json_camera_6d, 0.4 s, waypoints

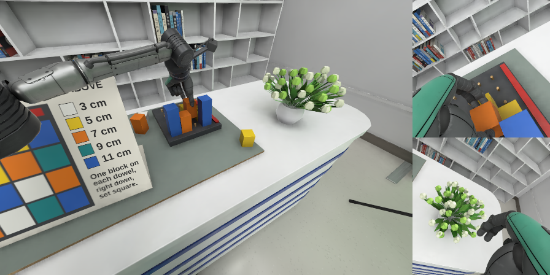R 467 -232 243, -1 76 65, -20 -64 74, 63, tips 15 8 125, 24 86 126, 6 85 125, -10 40 66, -21 39 59. L -64 -140 555, 20 68 71, 48 56 -68, 35, tips 14 -21 124, 24 -71 125, 6 -71 125, -10 -43 56, -22 -42 51. Base. Head 0 22. Camera 390, 0 -75 -66
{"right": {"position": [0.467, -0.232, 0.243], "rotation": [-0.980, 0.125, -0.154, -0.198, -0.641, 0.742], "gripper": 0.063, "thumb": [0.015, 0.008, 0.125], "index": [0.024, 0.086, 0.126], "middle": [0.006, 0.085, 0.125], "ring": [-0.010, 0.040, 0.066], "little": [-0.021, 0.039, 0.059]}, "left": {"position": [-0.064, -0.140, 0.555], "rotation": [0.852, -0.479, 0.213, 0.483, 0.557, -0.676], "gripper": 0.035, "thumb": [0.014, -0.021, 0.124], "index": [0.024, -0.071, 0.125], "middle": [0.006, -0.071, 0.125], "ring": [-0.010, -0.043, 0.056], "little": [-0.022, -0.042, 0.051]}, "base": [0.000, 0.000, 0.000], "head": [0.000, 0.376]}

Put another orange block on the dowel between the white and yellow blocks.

{"right": {"position": [0.467, -0.232, 0.243], "rotation": [-0.980, 0.125, -0.154, -0.198, -0.641, 0.742], "gripper": 0.063, "thumb": [0.015, 0.008, 0.125], "index": [0.024, 0.085, 0.126], "middle": [0.006, 0.085, 0.125], "ring": [-0.010, 0.040, 0.065], "little": [-0.021, 0.039, 0.059]}, "left": {"position": [-0.065, -0.124, 0.569], "rotation": [0.851, -0.480, 0.212, 0.482, 0.558, -0.675], "gripper": 0.020, "thumb": [0.016, -0.036, 0.121], "index": [0.022, -0.062, 0.123], "middle": [0.006, -0.063, 0.123], "ring": [-0.010, -0.042, 0.056], "little": [-0.021, -0.042, 0.051]}, "base": [0.000, 0.000, 0.000], "head": [-0.001, 0.376]}
